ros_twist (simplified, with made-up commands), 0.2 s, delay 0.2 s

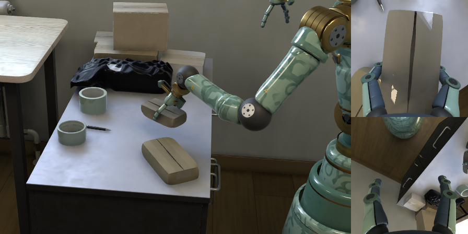R 353 54 968, 0 0 -100, 0 100 0, 83, tips 0 -50 96, 0 49 97. L 415 406 707, 47 16 -87, 32 -95 0, 63, tips 0 39 96, 0 -35 97. Camera -876 1205 1502, 74 -48 -47, -53 -85 5

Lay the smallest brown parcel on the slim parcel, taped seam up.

right_twist: {linear: {x: 0.000, y: 0.000, z: 0.000}, angular: {x: 0.00, y: 0.00, z: 0.00}}
right_gripper: {position: 0.083}
right_thumb: {thumb_x: 0.000, thumb_y: 0.000, thumb_z: 0.000}
right_index: {index_x: 0.000, index_y: 0.000, index_z: 0.000}
left_twist: {linear: {x: -0.205, y: 0.093, z: 0.009}, angular: {x: 0.00, y: 0.00, z: -0.59}}
left_gripper: {position: 0.047}
left_thumb: {thumb_x: 0.000, thumb_y: 0.000, thumb_z: 0.000}
left_index: {index_x: 0.000, index_y: 0.000, index_z: 0.000}
